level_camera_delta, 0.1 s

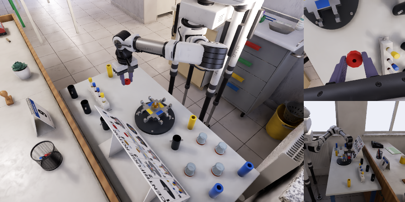R -112 603 688, 0 100 0, -80 0 -60, 34. Base. Camera 774, 2 74 67, 100 -2 0

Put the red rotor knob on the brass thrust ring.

R545500468500484500492 B500500500
